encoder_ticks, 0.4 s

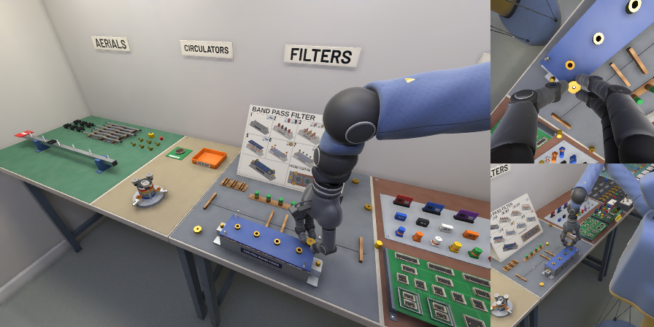R joints 114 25 -103 132 -74 13 159, 531 -25 85, 0 0 -100, 80 60 0, 12, tips 0 -18 176, 15 16 178, -15 17 177. Torso joints 596. Camera 140 25 577, 78 27 -57, 32 -95 0
3340,2333,873,3548,1209,2200,3860,12,0,-18,176,15,16,178,-15,17,177,596

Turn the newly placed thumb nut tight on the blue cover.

3346,2333,869,3548,1215,2204,3883,18,0,-21,176,15,19,178,-15,19,178,595
